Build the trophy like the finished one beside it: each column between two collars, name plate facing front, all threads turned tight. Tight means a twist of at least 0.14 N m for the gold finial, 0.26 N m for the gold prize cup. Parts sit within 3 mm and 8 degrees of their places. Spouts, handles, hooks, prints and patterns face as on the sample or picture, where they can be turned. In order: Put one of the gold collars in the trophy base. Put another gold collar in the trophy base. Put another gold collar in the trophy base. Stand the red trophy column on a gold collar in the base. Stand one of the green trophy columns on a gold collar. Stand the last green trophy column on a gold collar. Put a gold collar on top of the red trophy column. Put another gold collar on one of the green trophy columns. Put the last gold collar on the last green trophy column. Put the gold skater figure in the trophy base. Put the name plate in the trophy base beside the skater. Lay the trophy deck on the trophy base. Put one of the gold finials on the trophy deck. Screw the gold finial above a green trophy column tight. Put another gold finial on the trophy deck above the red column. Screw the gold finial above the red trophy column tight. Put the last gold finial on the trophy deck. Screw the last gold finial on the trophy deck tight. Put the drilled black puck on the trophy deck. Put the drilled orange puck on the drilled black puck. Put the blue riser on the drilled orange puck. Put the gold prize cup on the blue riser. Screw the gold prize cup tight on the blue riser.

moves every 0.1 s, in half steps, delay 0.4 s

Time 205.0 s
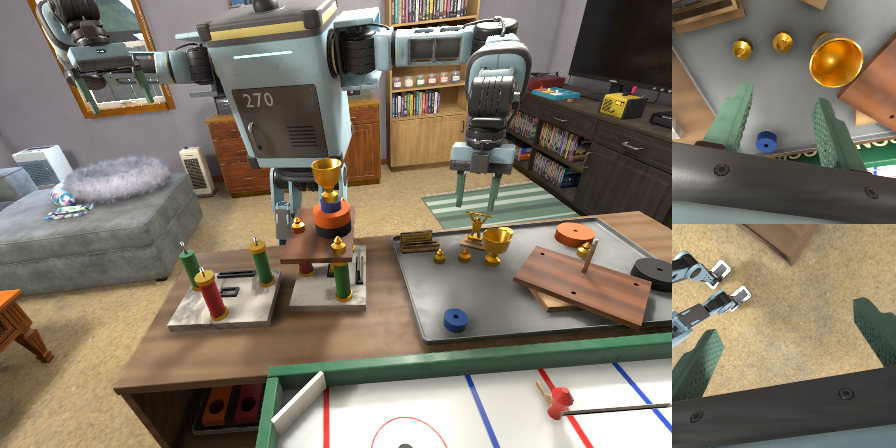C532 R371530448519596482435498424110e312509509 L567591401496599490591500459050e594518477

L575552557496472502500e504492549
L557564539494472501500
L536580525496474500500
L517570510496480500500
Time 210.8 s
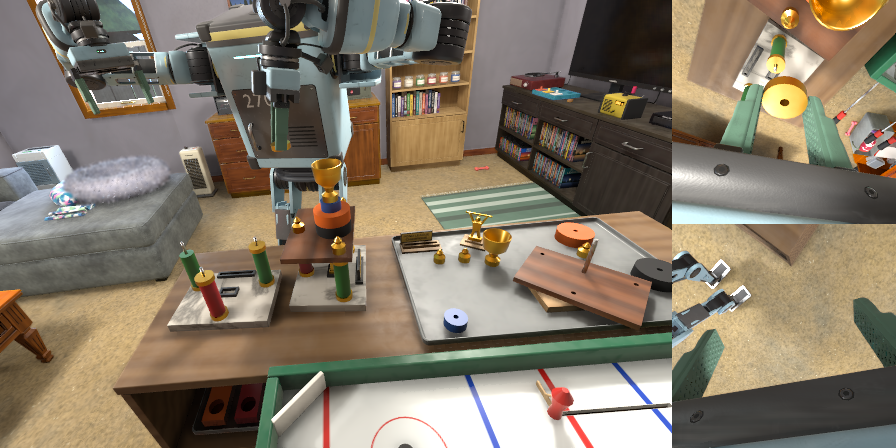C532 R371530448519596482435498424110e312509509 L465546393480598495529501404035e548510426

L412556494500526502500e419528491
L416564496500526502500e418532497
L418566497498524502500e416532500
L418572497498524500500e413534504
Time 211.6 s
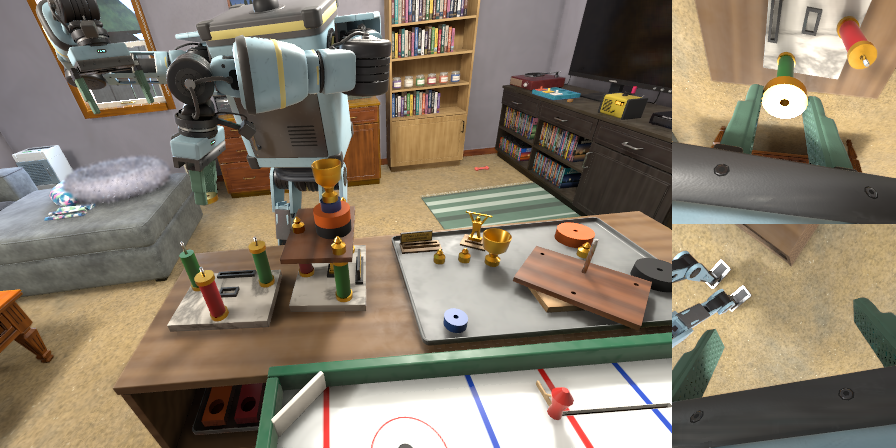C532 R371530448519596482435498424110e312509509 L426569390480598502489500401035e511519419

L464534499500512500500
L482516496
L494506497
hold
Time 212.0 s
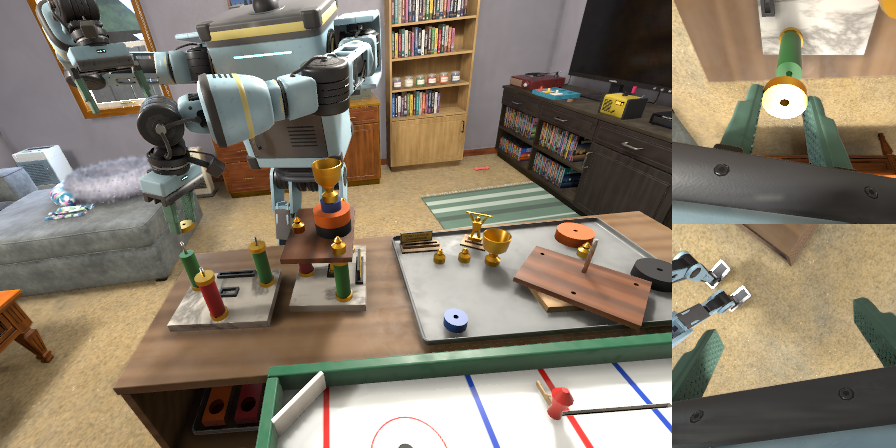C532 R370530448519596482435498424110e312509509 L410583390480598506473500404035e491526422

L500500500
L500502500
L500512500
L500522502
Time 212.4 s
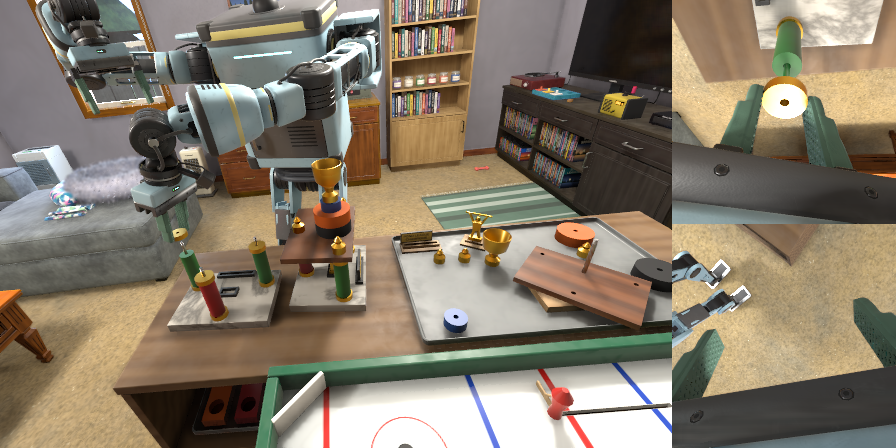C532 R371530448519596482435498424110e312509509 L407586389481598507469500405035e484528425

L500524502
L500520500
L500520498
L500520500
L500520500
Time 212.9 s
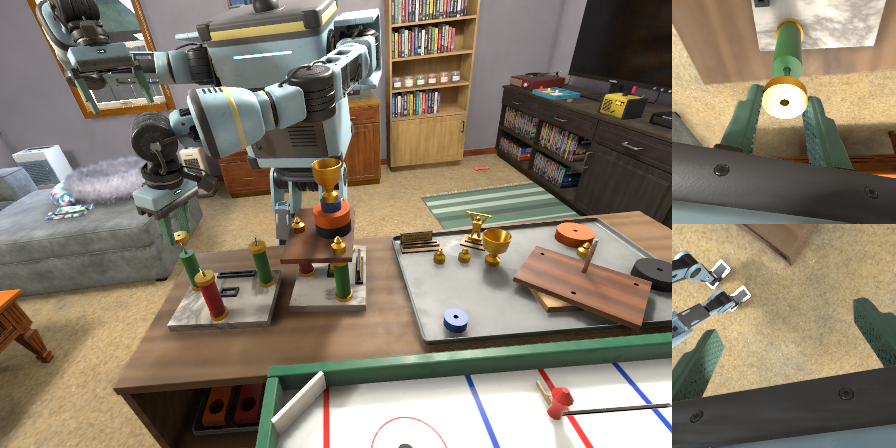C532 R371530448519596482435498424110e312509509 L407588389480598507469500405035e484529425

L500518500
L500518500
L500518500
L500512500
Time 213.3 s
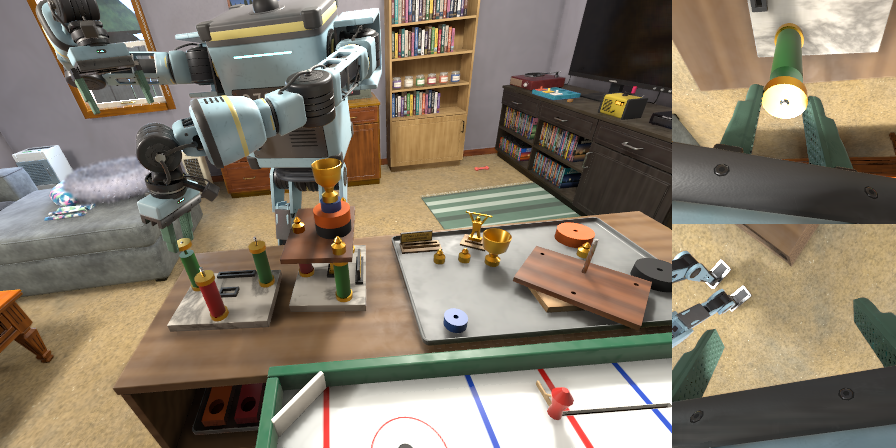C532 R371530448519596482435498424110e312509509 L407593389481598507469500405035e483532426

hold
hold
L500502500500500500511
L500498498
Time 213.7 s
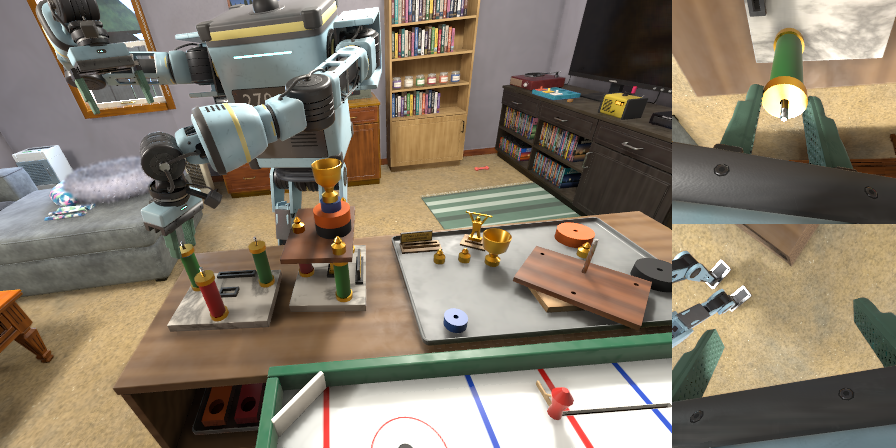C532 R371530448519596482435498424110e312509509 L407597389481598506469500405035e482534427

L506482497
L515460491500502500500e517474487
L542452478500502498500e536468481
L565452464500504498500e554470477
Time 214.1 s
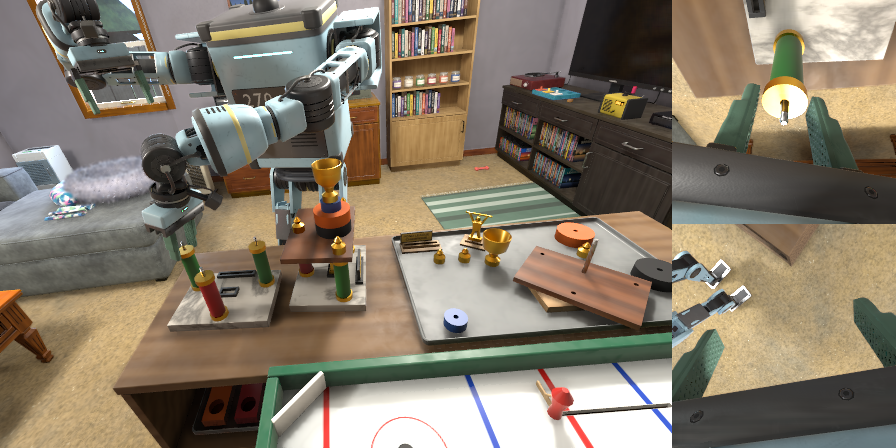C532 R371530448519596482435498424110e312509509 L407597389481598506469500405046e482534427

L583454453500504498500
L589454452500504496500
L591454452498504496500
L592458456498504496486
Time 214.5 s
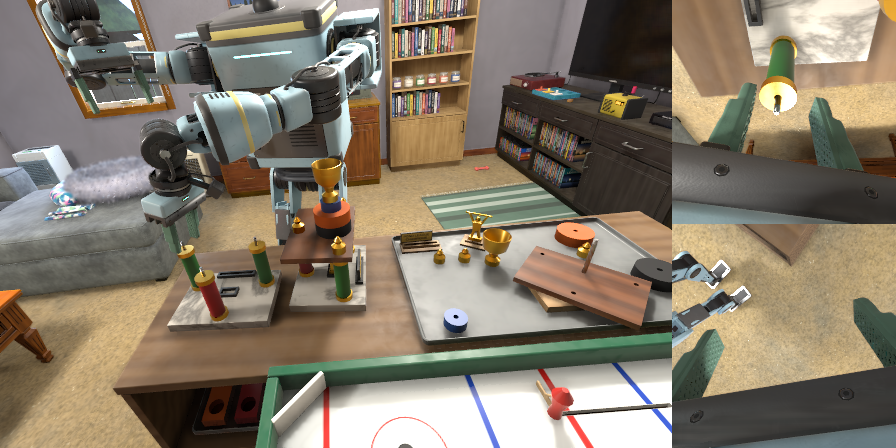C532 R370530448519596481435498424110e312509509 L413589386482598506468500405046e486530424

L596462460498504498500
L600464465498504498500e571476492
L603470471500504496500e573476496
L606472477500506496500e574482501
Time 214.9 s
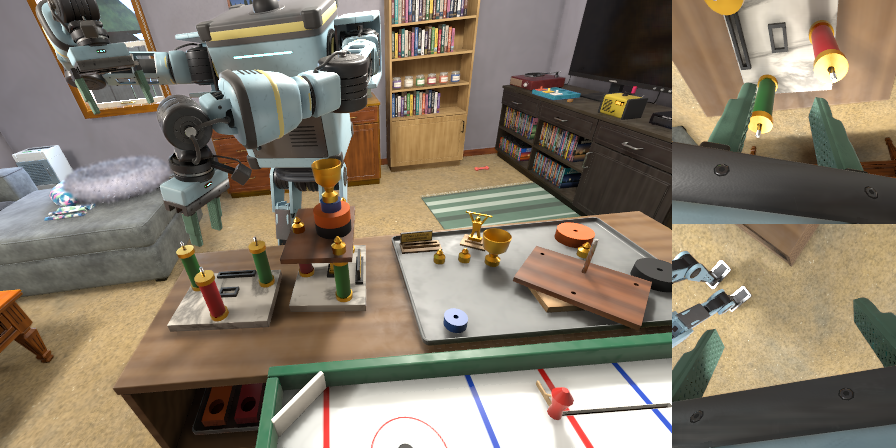C532 R371530448519596482435498424110e312509509 L432580376484598506465500406046e500525420

L608480486498506496500e580490505
L609482490498504496500e583490511
L610492500498504496500
L612498506498506496500
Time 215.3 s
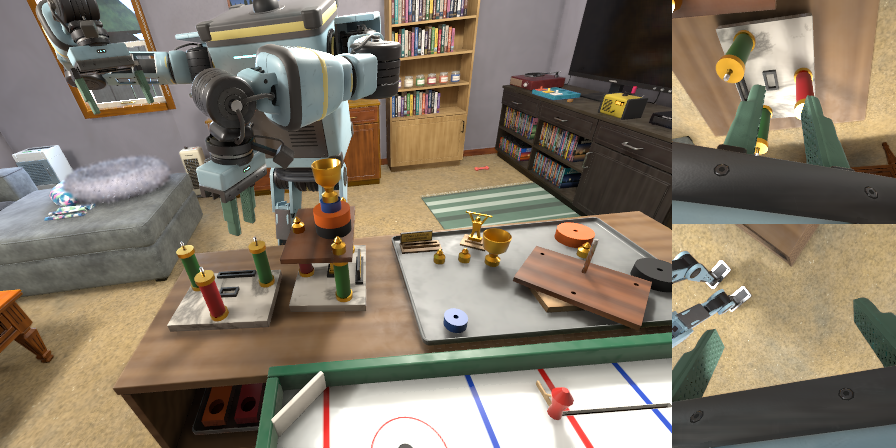C532 R371530448519596482435498424110e312509509 L454572369486599506462500407032e515520419

L609502514498506496500
L608508522498504496500
L606516532500504496500e589500540
L603520537500506496500
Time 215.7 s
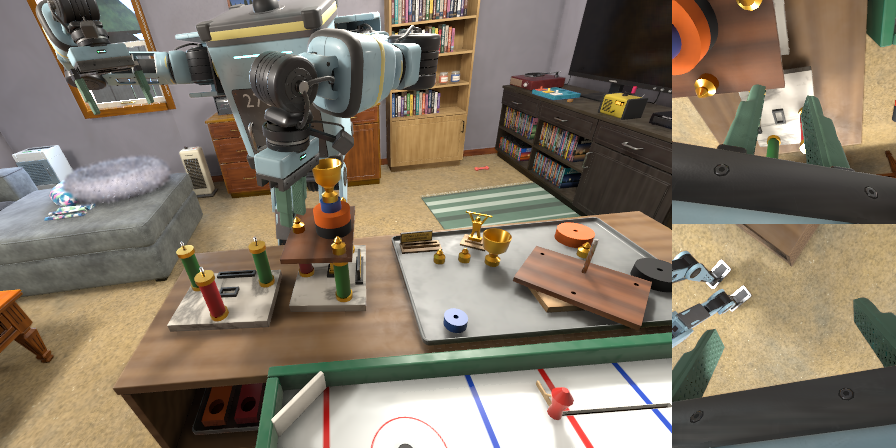C532 R371531448519596482435498424110e312509509 L477569368489599505459500409032e534519421

L599524541
L596528545498504498500
L594532549498504496500
L592534552498504496500
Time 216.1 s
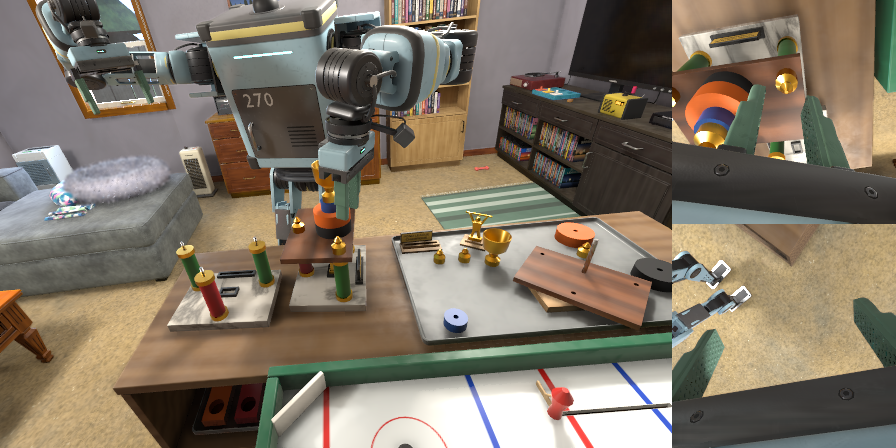C532 R371530448519596482435498424110e312509509 L501572373492600504455500410032e553519428

L590536554498504498500
L589536556500504498500
L590536554500504498500
L590536554498504496500
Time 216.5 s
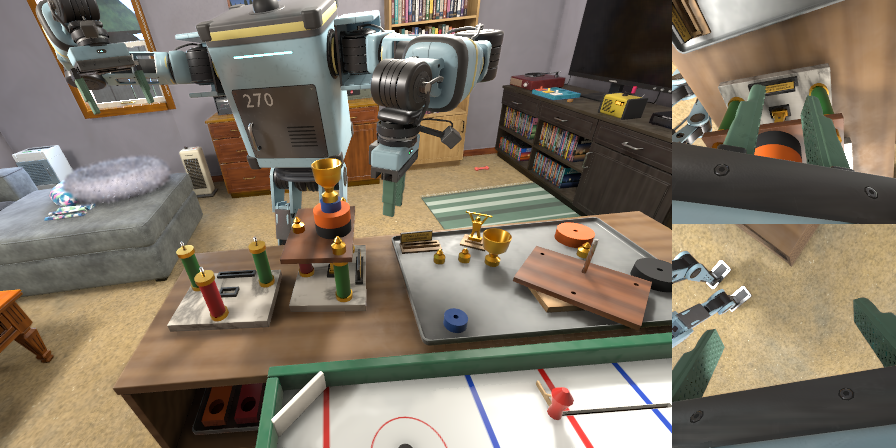C532 R371530448519596482435498424110e311509509 L521578383494600503453500412032e571521440

L589536556498504496500
L589536556498504498500
L590536554498504498500
L590536554498504498500
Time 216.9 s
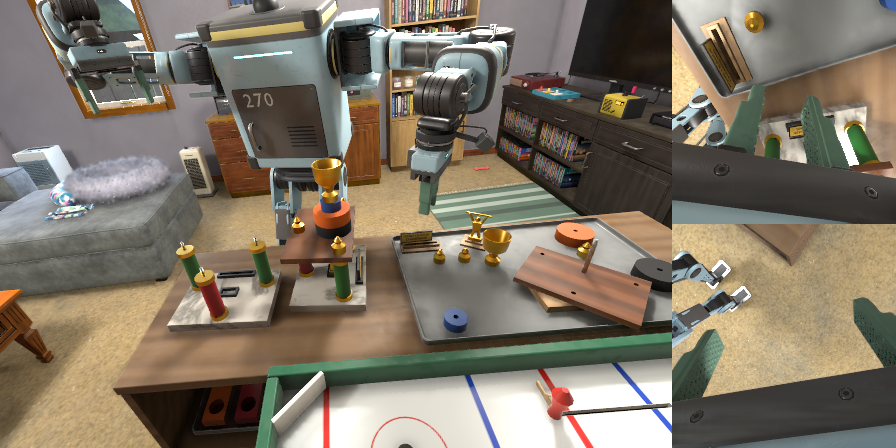C532 R371530448519596482435498424110e311509509 L541586395496600502450500413032e584522456

L586534552498504498500
L578532547500504498500
L555530533500502498500
L532530521
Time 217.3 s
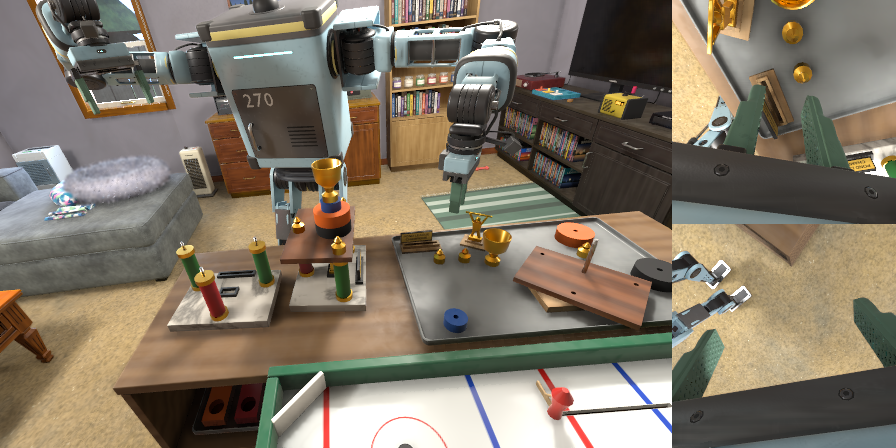C532 R371530448519596482435498424110e311509509 L560594407498600500447499415032e593520472

L513520509500500498500
hold
hold
hold
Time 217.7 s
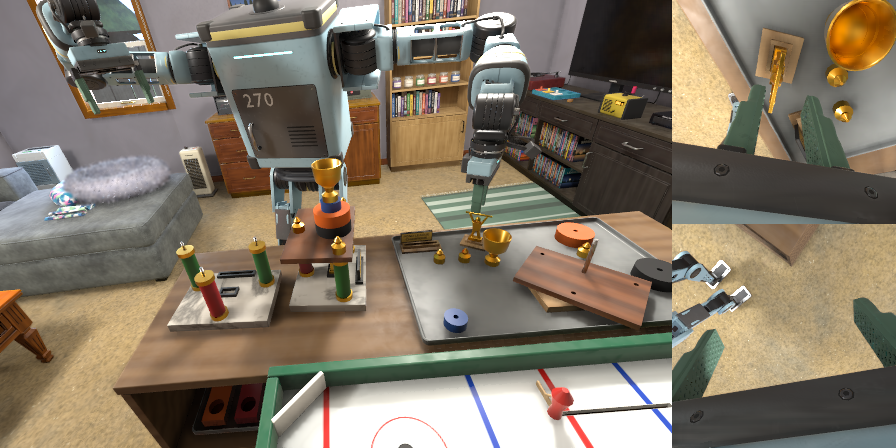C532 R371530448519596482435498424110e312509509 L575600416500600500445500416032e596517484

L500520498
L500540498
L500550500
L500544500
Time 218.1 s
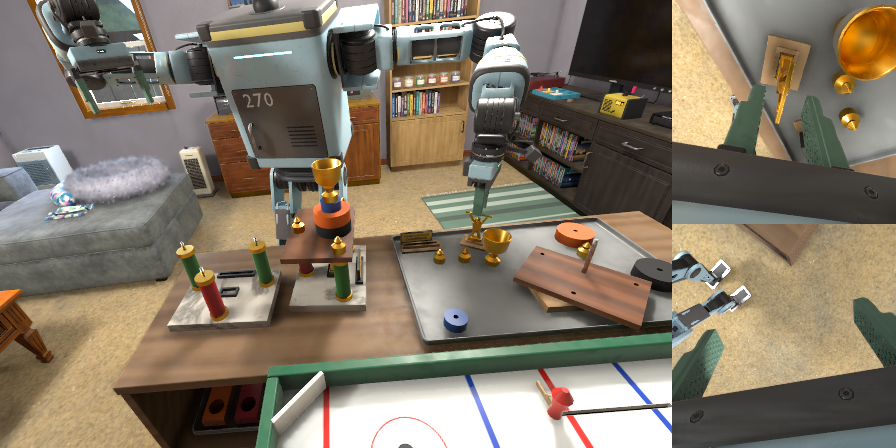C532 R371530448519596482435498424110e312509509 L576602416500600500445500416032e596517484

L500526500
L500510500
hold
hold
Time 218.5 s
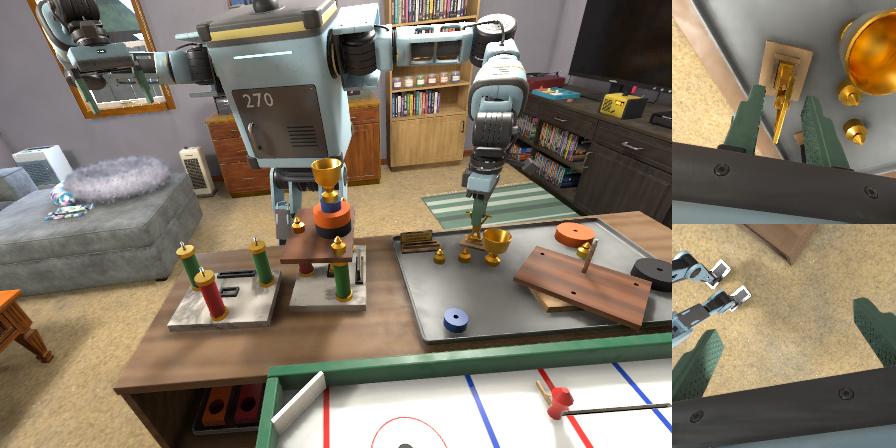C532 R371530448519596482435498424110e312509509 L576610416500600500445500416032e596518481

L500500500498500500468
hold
L502500502500500500500
L500500500
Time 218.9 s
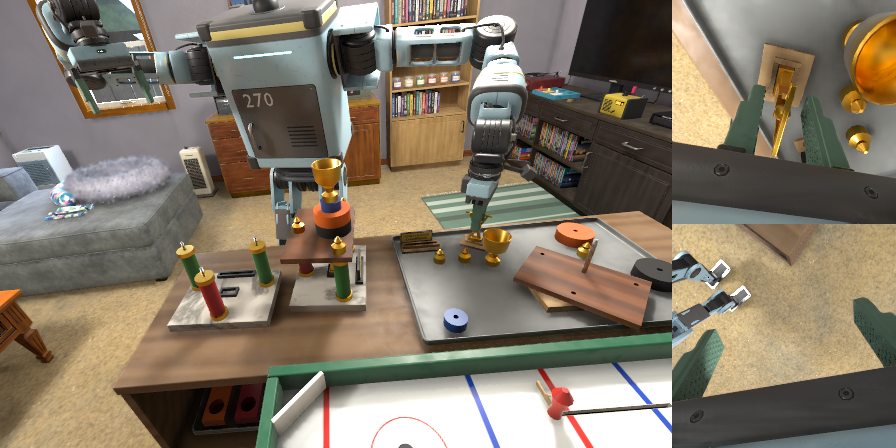C532 R371530448519596482435498424110e312509509 L576613416500600500445500416032e595519480

hold
hold
hold
hold
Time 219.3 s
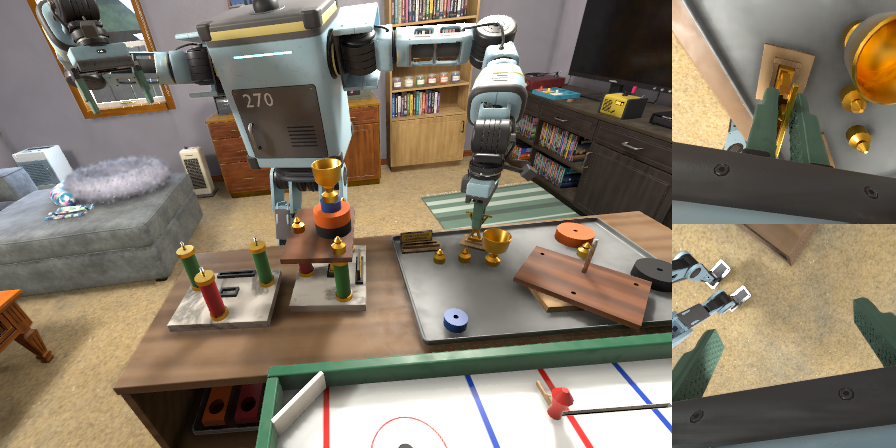C532 R371530448519596482435498424110e312509509 L576613416500600499445500416011e595519480

L496482498
L489462493500498500500
L468450481500496500500
L445446469500494500500
L429444460502494500500
L426444455502492500500
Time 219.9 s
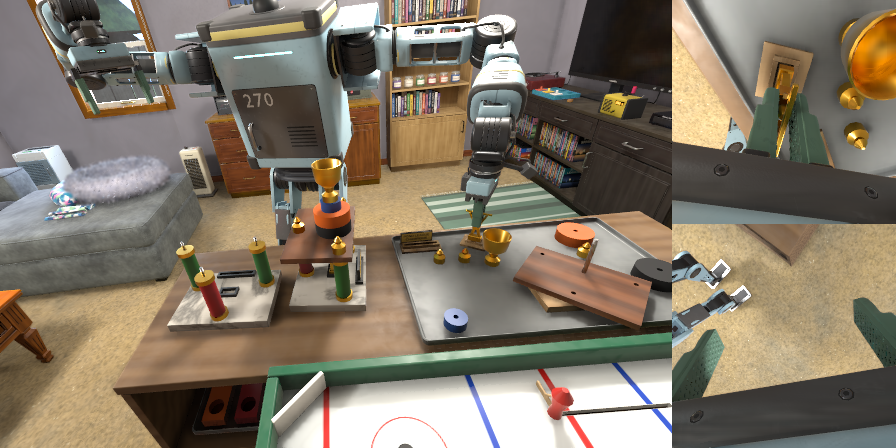C532 R371530448519596482435498424110e312509509 L575610416500600499446500416011e595519481

L422444455500492500500
L422444455500492500500e475502440
L424444455500492500500
L424442453500492500500
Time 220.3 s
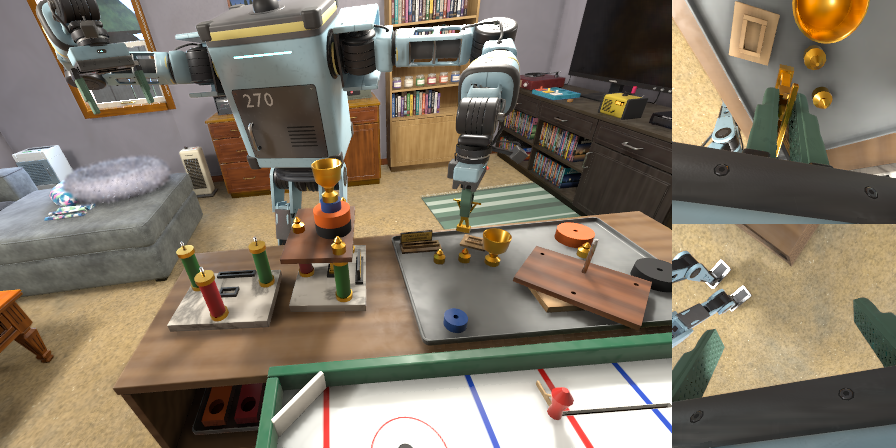C532 R371530448519596482435498424110e312509509 L563598409500600500449500414011e594519477

L422446455500492500500
L422444455500492500500
L424444455500492500500
L424444455500492500500
